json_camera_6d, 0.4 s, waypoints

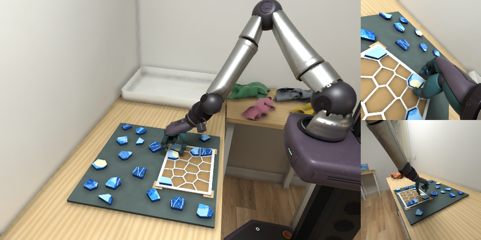R -26 113 966, -8 84 53, -99 -11 2, 28, tips 15 17 125, 15 76 126, 7 44 72, -10 41 63, -22 39 58. Base. Camera 659, 5 -85 -53
{"arm": {"position": [-0.026, 0.113, 0.966], "rotation": [-0.074, 0.527, -0.847, -0.994, -0.108, 0.020], "gripper": 0.028, "thumb": [0.015, 0.017, 0.125], "index": [0.015, 0.076, 0.126], "middle": [0.007, 0.044, 0.072], "ring": [-0.010, 0.041, 0.063], "little": [-0.022, 0.039, 0.058]}, "base": [0.000, 0.000, 0.000]}

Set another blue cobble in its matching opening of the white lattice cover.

{"arm": {"position": [-0.026, 0.108, 0.962], "rotation": [-0.074, 0.527, -0.847, -0.994, -0.106, 0.021], "gripper": 0.025, "thumb": [0.015, 0.020, 0.125], "index": [0.015, 0.073, 0.126], "middle": [0.007, 0.044, 0.074], "ring": [-0.010, 0.041, 0.066], "little": [-0.022, 0.039, 0.059]}, "base": [0.000, 0.000, 0.000]}
